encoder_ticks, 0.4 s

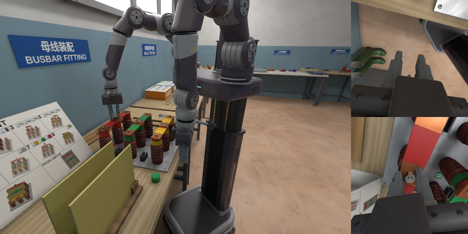R joints 3 40 32 83 -1 24 105, 466 -212 1016, -1 0 -100, -95 30 0, 24. L joints 8 33 42 109 4 -4 -56, 324 227 983, 0 0 -100, -70 -72 0, 27. Torso joints 917. Base. Camera 618 631 1351, -49 -78 -39, -85 53 1
2084,2508,2417,2996,2042,2320,3240,24,2139,2427,2526,3286,2090,2000,1412,27,917,0,0,2048

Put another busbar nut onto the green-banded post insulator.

2119,2490,2400,2996,2042,2356,3188,24,2138,2427,2526,3286,2091,2000,1412,27,917,0,0,2048
